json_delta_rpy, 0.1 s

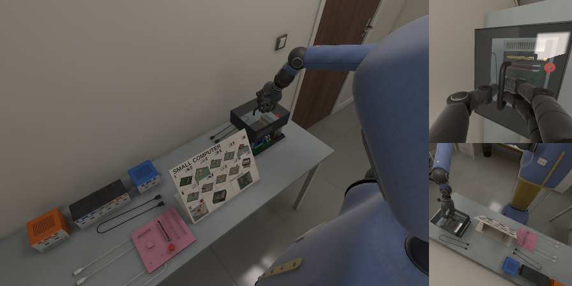R 744 -638 254, 42 -3 -91, -90 7 -42, 6, tips 0 -14 176, 15 15 178, -15 14 178. Base. Camera 135 196 1065, 52 -42 -74, -65 -76 -3

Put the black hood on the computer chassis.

{"arm": {"position": {"x": -1.0, "y": -2.8, "z": -5.0}, "grip": 0.00}}
